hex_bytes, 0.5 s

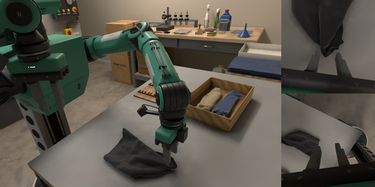R -234 225 384, 0 100 0, -100 0 0, 34. L 68 449 416, 0 100 -1, 57 1 82, 36. Base. Camera 514, -3 48 88, 100 6 0

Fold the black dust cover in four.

7B57DA8728158033A5B0785686B5E18147FC802A48800800800
